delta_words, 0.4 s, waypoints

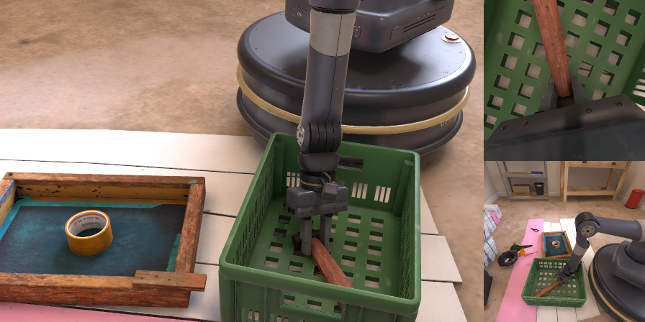R 144 729 744, 0 93 -37, -92 -15 -37, 29. Camera 769, 0 58 82, 100 0 0

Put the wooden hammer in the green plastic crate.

R left 1 up 34 near 2 tipleft 1 open 17
